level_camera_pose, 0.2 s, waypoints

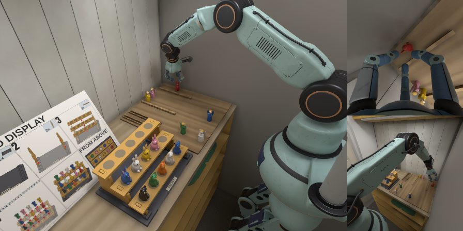R 13 541 1029, 12 91 39, -28 41 -87, 31, tips 0 -23 147, 20 12 147, -20 11 147. Base. Camera 643, 0 62 78, 100 0 0
R503635507512591539472541413031t500500500i500500500m500500500 B500500500

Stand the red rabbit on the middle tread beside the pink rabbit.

R504642510512591539471541413031
